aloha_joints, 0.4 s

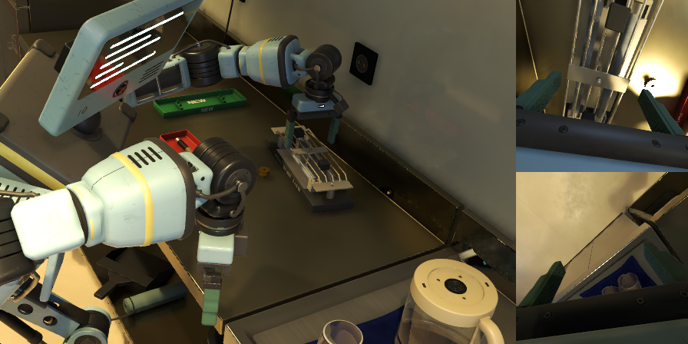R joints 24 129 34 110 131 -91 36, 424 -338 211, 0 0 -100, 0 100 0, 110. L joints 137 41 -85 65 -88 104 -44, 642 350 100, 0 0 -100, -93 -36 0, 108. Torso joints 246. Base. Camera 415 -1079 881, 6 85 -53, 99 -1 11
[2.386, 0.708, -1.477, 1.126, -1.539, 1.817, -0.775, 0.98, 0.421, 2.245, 0.590, 1.918, 2.287, -1.591, 0.635, 1.00, 0.246, 0.000, 0.000, 0.000]

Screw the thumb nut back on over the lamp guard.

[2.515, 0.813, -1.631, 1.363, -1.401, 1.773, -0.055, 0.53, 0.421, 2.248, 0.589, 1.914, 2.289, -1.592, 0.632, 1.00, 0.245, 0.000, 0.000, 0.000]
